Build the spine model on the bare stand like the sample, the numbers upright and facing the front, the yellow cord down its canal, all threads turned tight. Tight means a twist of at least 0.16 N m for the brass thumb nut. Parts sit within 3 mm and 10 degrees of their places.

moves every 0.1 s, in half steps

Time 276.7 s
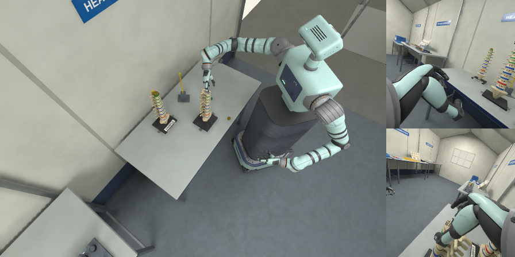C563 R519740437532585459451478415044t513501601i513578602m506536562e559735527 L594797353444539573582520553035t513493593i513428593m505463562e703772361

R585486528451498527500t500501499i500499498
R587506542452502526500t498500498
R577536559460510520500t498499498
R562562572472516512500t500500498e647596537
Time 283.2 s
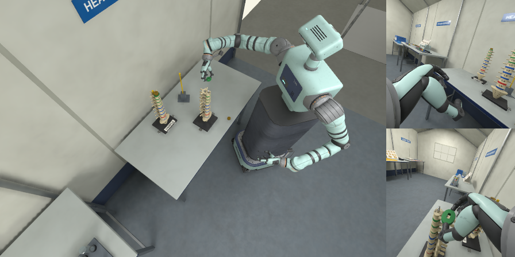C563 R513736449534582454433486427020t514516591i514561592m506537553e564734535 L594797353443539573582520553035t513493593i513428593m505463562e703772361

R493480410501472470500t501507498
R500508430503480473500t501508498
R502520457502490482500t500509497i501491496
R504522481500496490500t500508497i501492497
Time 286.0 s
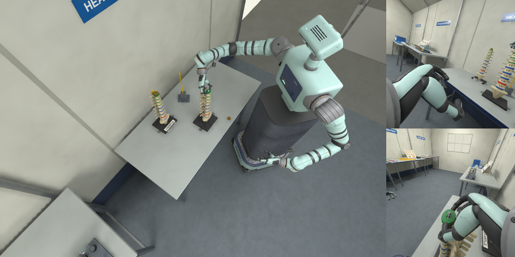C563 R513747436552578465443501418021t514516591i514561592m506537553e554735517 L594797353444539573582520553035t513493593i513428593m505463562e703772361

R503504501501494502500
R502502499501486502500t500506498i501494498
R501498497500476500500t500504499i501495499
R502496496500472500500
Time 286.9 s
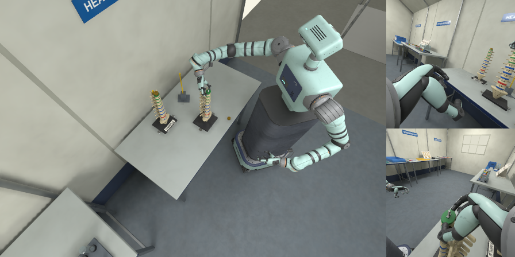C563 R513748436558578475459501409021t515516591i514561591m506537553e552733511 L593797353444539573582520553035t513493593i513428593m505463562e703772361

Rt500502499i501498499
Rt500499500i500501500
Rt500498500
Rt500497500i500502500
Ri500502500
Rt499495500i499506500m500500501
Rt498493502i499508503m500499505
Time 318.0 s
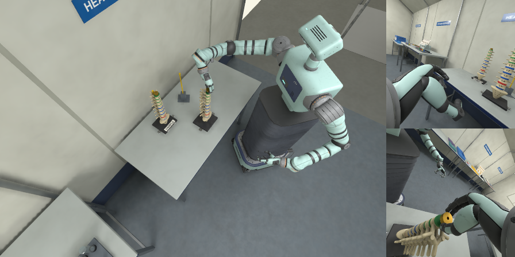C563 R513740436500600500541500409027t512520604i520559606m505559605e548723505 L594797353444539573582520553035t513493593i513428593m505463562e703772361

hold
Rt501505500i500493499m500495500
R502498499500502500500
R503498501500504500500t501500500m500495500
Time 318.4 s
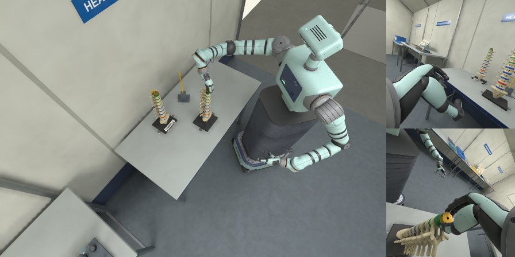C563 R513740436500600500541500409023t512521604i520556605m505557605e548723505 L594797353444539573582520553035t513493593i513428593m505463562e703772361

R503496501500504500500t501503500i500499500m500499500
R501498502500504500500t501511498i500497499m500497499
R502498503500510500500t502518495i499494498m500494497
R502498503500550500500t502519494i499492497m500493496
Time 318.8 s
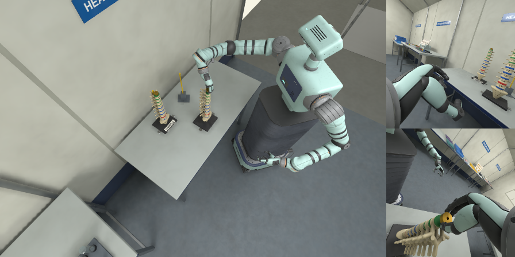C563 R513740436500600500537500407022t512521605i520555605m505556605e548723506 L594797353444539573582520553035t513493593i513428593m505463562e703772361

R503498501500594500500t502519494i499491497m499491496e519520555
R503496501501612502500
R503496501498614501500t503518495i498491498
R503496501498616501500m500491497e507470531
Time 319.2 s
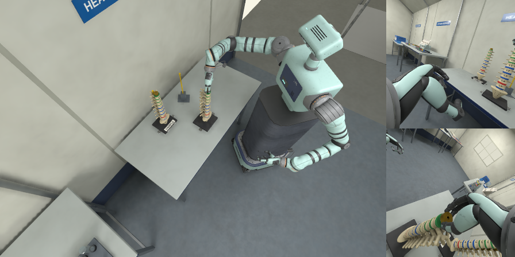C563 R513741436500600501470501405019t511523604i521555605m505555605e552723518 L594797353444539573582520553035t513493593i513428593m505463562e703772361

R502496499500616500500
R502496499500616500500
R503496501500616500500
R503496501501616502500
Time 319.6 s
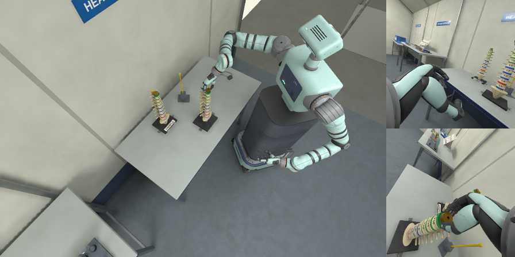C563 R513741436501600500404501473020t511523604i520555605m505556605e549712515 L593797353444539573582520553035t513493593i513428593m505463562e703772361

R503496501501608502500
R503496501501568502500
hold
R501496502e498504494
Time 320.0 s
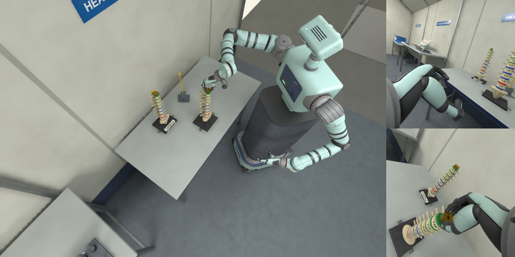C563 R513741436500600499403500524020t511523604i520555606m505556605e547702505 L594797353444539573582520553035t513493593i513428593m505463562e703772361

hold
Rt504515496m500492497
R503496501t503509498i499494499m500495499
Rt501503499i500498499m500498499
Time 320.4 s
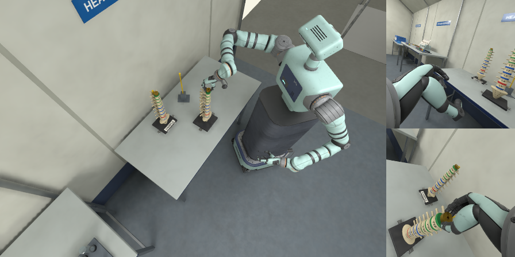C563 R513740436500600500403500524020t512523604i520555606m505556605e547703505 L594797353444539573582520553035t513493593i513428593m505463562e703772361

R503496501500498500500t499500500i500501500m500501500
R503496501500496500500t500499500i500501500
R503496501500488500500t500499500i500502500m500502500
R503498501500450500500t500498500i500502500
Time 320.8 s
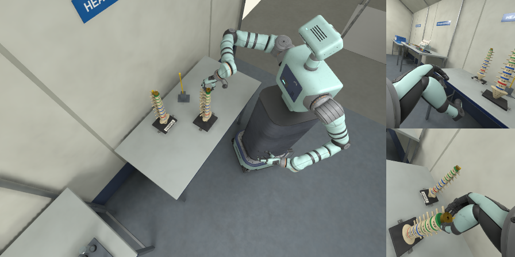C563 R513740436500600500402500519024t511521605i521557606m505558606e547703506 L594797353444539573582520553035t513493593i513428593m505463562e703772361

R503498501500408500500
R502498503500388500500
R502498506500384500500
R501498504498382501500e518560529
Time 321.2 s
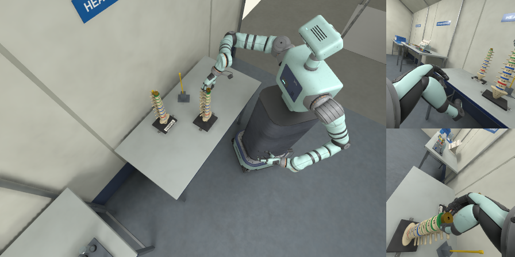C563 R513740436501600501411501455026t511520605i521558606m505559605e551717518 L594797353444539573582520553035t513493593i513428593m505463562e703772361

R501496502498382501500
R500498500500384500500
R502498499500384500500t501500500e486520456
R502496499498384501500m501500500
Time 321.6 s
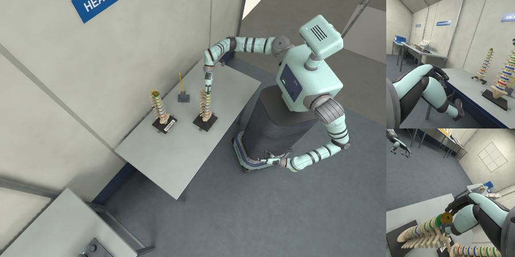C563 R513741436501600501490501401027t511519605i521559606m505559605e551725514 L594797353444539573582520553035t513493593i513428593m505463562e703772361

R503496501498392501500
R503496501498432501500
R503496501501474502500
hold
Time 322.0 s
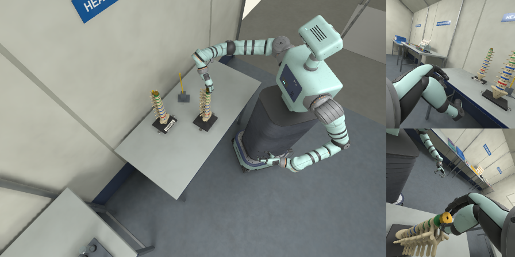C563 R513740436500600499541499409027t512519605i521559606m506559605e548723505 L593797353444539573582520553035t513493593i513428593m505463562e703772361

hold
R503498501500504500500t501504500i499496500m500497500
Rt501506500i499493500m500495500
R501498502500504500500t500501500m500495500
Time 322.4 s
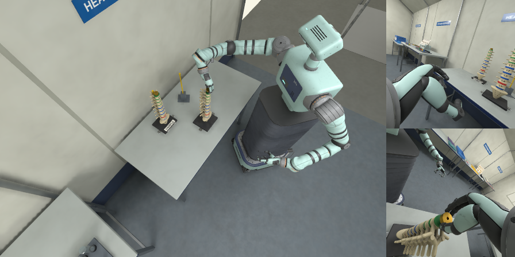C563 R513740436500600500540500408023t512520605i520556606m506557606e548723505 L594797353444539573582520553035t513493593i513428593m505463562e703772361

Ri500497500m500494500
R503498501500502500500t501508498i500495498m500497498
R501498502500512500500t502516496i499493497m499495497
R502498503500552500500t502522494i499491497m499493497
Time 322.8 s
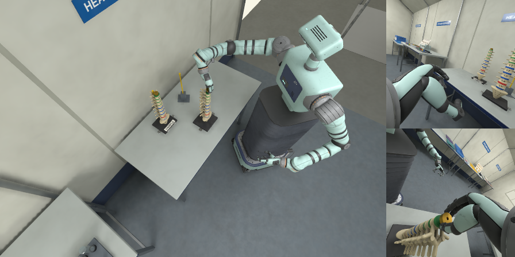C563 R513740436500600500535500407021t512520605i520554605m505554605e548723506 L594797353444539573582520553035t513493593i513428593m505463562e703772361

R502498503500592500500e519516560
R503496501500610500500t503519494i498490497m500493497
R503496501500616500500e516488547
R503498501498616501500
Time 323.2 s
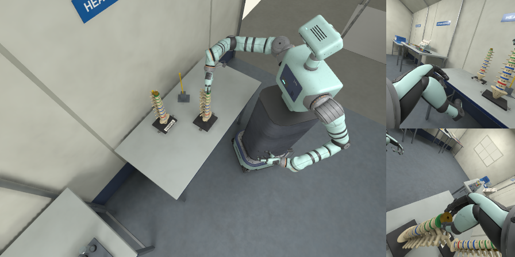C563 R513741436501600501460501408019t511523604i521555606m505555605e552723518 L594797353444539573582520553035t513493593i513428593m505463562e703772361

R503496498498616501500
R503496498500616500500
R502496499500616500500
R502496499501616502500t505517495
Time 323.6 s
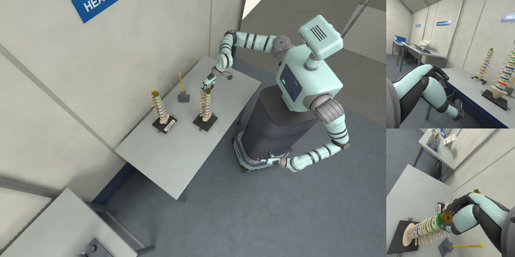C563 R513741436501600499404501472019t511523604i520554606m505555605e549712515 L593797353444539573582520553035t513493593i513428593m505463562e703772361

R503496501501608502500
R503494501501568502500
R503494501503524501500
hold
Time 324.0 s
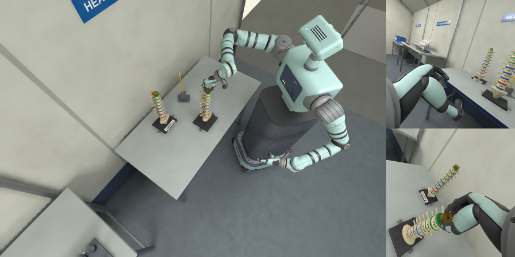C563 R513741436500600500403500524019t511523604i520555606m505555605e547701505 L593797353444539573582520553035t513493593i513428593m505463562e703772361

hold
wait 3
R503494498
hold
hold
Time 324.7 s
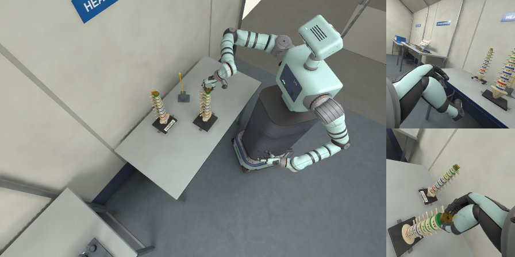C563 R513741436500600500403500524019t512523604i520555606m505555605e547701505 L593797353444539573582520553035t513493593i513428593m505463562e703772361

Rt504513496i498491497m500494498
R504494499500498500500t501505499i499497499m500498499
Rt500499500i500501500m500501500
R504496499500488500500t500499500i500501500m500501500
R504496499500448500500t500498500i500501500m500501500e505550535
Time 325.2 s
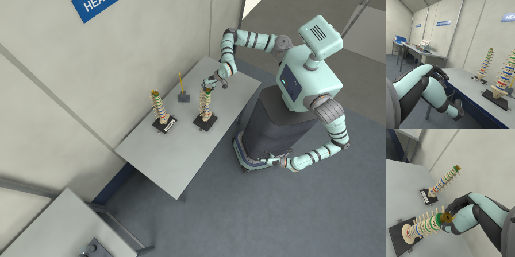C563 R513740436500600500402500521022t511521604i520556606m505557605e547702506 L593797353444539573582520553035t513493593i513428593m505463562e703772361

R504496499499408498500t500498500i500501500m500501500
R502498503499388498500m500500499
R502498503498384501500t500499500
R501498502499382503500
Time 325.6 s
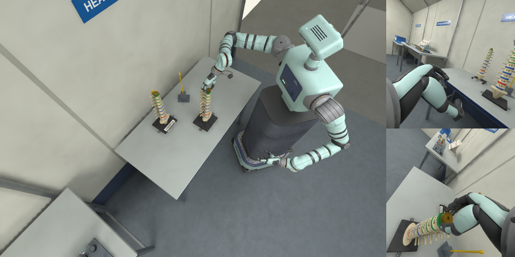C563 R513740436501600500411501454026t511520604i520558606m505559605e551717518 L594797353444539573582520553035t513493593i513428593m505463562e703772361

R501498502501382502500e508548504
R500498500500384500500
R502498499500384500500
R503498501498382501500i500501500
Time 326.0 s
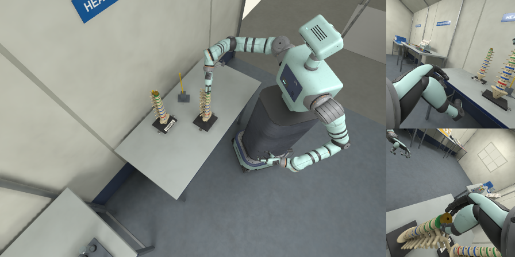C563 R513740436501600500489501401026t511519604i520558606m505558605e551724515 L594797353444539573582520553035t513493593i513428593m505463562e703772361

R503496501498390501500
R502496499498432501500t500501500
R503496501501476502500
hold
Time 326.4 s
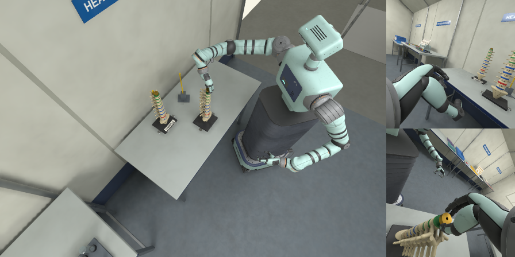C563 R513740436500600499541499409027t512519604i520559606m505558605e548722505 L593797353444539573582520553035t513493593i513428593m505463562e703772361

hold
hold
hold
R500500500
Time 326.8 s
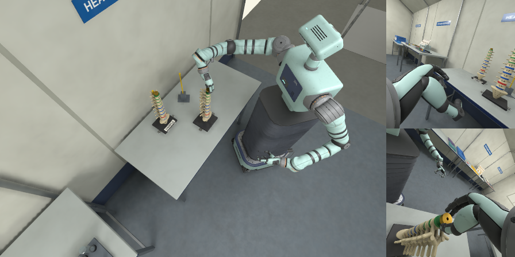C563 R513740436500600499541500409027t512519604i520559606m505558605e548722505 L594797353444539573582520553035t513493593i513428593m505463562e703772361

hold
hold
hold
Rt501501500i500493499m500496500
R501498502500502500500
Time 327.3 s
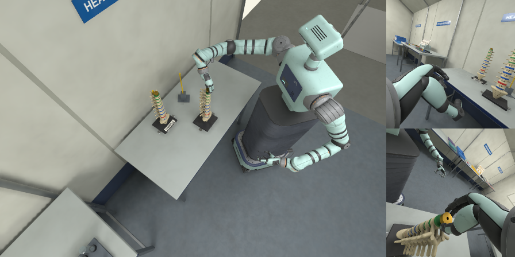C563 R513740436500600500541500409026t512519604i520558606m505558605e548722505 L594797353444539573582520553035t513493593i513428593m505463562e703772361

R501498502500504500500i500493500
R501496502500504500500t501503500i499498500m501500500
Rt501510498i499496499m500498499
R501498502500510500500t502517496i498493497m500494498
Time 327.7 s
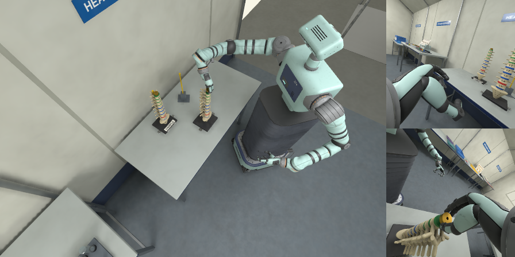C563 R513740436500600500538500407022t512521604i520554606m505556605e548722506 L594797353444539573582520553035t513493593i513428593m505463562e703772361

R501498502500552500500t502518494i498491496m499493497e511518534
R501498502500594500500t502518495i498489497m500492498
R503496501500612500500t502516496i499490497m500493498
R503496501500614500500t502517495i498489497m500492497e515484550
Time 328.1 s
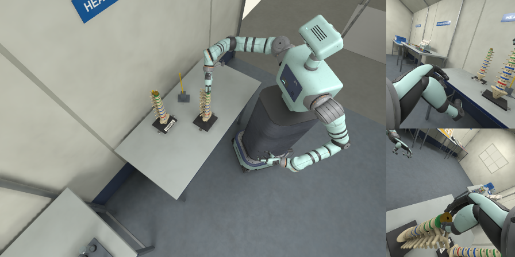C563 R513741436500600501470501405020t512522604i521554606m505555605e551723516 L594797353444539573582520553035t513493593i513428593m505463562e703772361

R503498501500616500500
R503498501500616500500i498490497e497462502
R503498501499616503500
R503498501501616502500
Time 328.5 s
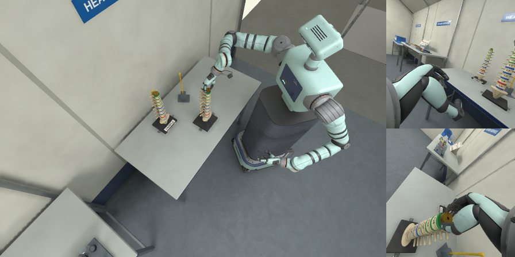C563 R513741436500600500412500452019t511522604i521554606m505555605e551715518 L594797353444539573582520553035t513493593i513428593m505463562e703772361

R503496501500616500500
R503496501501608502500
R503496501501568502500
hold
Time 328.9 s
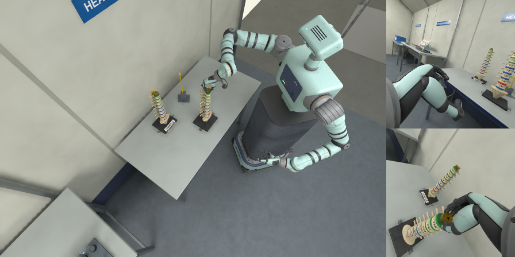C563 R513741436500600499403500524019t510523604i521554606m505556605e547702506 L593797353444539573582520553035t513493593i513428593m505463562e703772361

hold
R503496501503500501500
R503496501t504514496i498491497m500493497
Rt504511497i498492497m500494498
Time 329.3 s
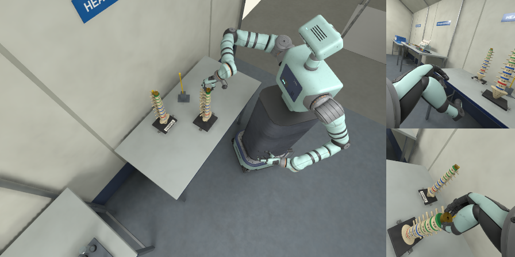C563 R513741436499600500403499524019t511523604i521554606m505555605e547701505 L594797353444539573582520553035t513493593i513428593m505463562e703772361

hold
Rt504512497m500493498
Rt502507499i499496499m500497499
R503496501500498500500t499500500i500500501m500501500
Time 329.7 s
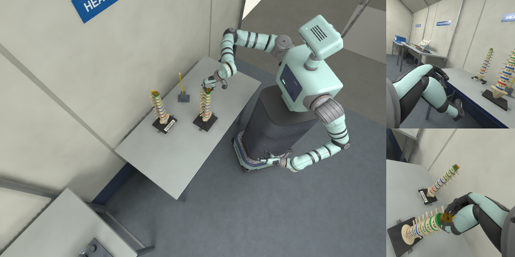C563 R513741436499600500403499524021t512522604i521554605m505556605e547701505 L594797353444539573582520553035t513493593i513428593m505463562e703772361

R503496501499496498500t499499500i500501500
Rt500499500i500501500m500502500
R503498501500472500500t500498500i500502500
R504498499500426500500i500501500m500501500
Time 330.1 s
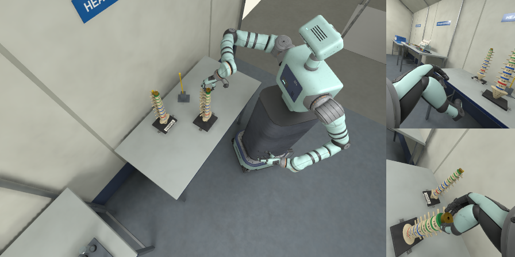C563 R513741436500600500400500506025t511520604i521557606m505559605e547704507 L594797352444539573582520553035t513493593i513428593m505463562e703772361

R502498503500394500500t500499500
R502498506500384500500e522576560
R501496504498384501500
R501498502498384501500
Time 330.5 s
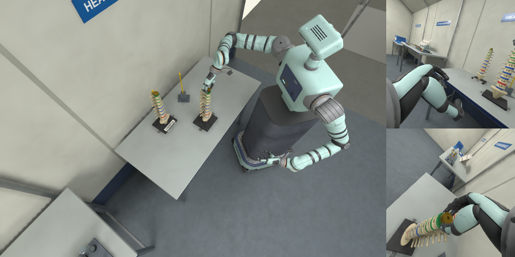C563 R513740436500600501431501428026t511520604i521557606m505559605e551718519 L594797353444539573582520553035t513493593i513428593m505463562e703772361

R500498500500382500500i500501500
R500498500500384500500t501500500i499502500e492532467
R503498501498384501500
R503498501498382501500
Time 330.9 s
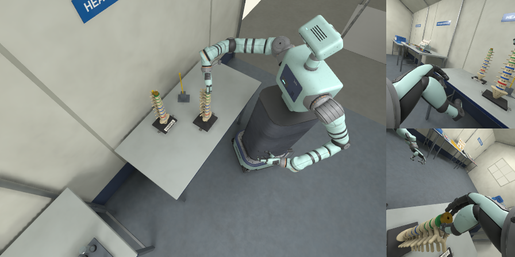C563 R513741437500600500512500401027t512519604i520559606m505559605e550725513 L593797353444539573582520553035t513493593i513428593m505463562e703772361

R503494501498408501500
R502494499500456500500t501501500
R503496501
R504498502501500502500
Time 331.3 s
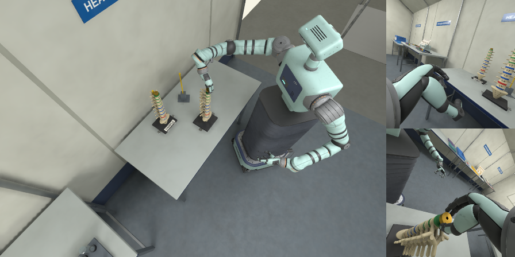C563 R513740436501600499541499409027t512519604i520559606m505559605e548722505 L593797353444539573582520553035t513493593i513428593m505463562e703772361

hold
hold
Rt501500500i500493499m501495500
R503496501500502500500
